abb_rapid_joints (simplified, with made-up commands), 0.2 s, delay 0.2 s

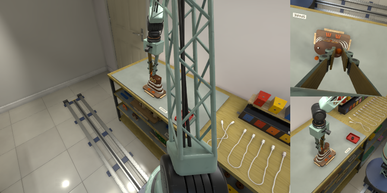R joints 38 35 101 0 44 -131, 634 -477 187, 0 0 -100, 100 4 0, 23. Torso joints 92. Camera 41 154 727, 53 -50 -68, -68 -73 0
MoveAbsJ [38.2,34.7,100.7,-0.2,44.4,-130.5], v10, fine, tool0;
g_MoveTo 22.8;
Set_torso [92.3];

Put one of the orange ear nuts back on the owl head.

MoveAbsJ [38.2,34.8,100.7,-0.3,44.4,-92.8], v10, fine, tool0;
g_MoveTo 17.1;
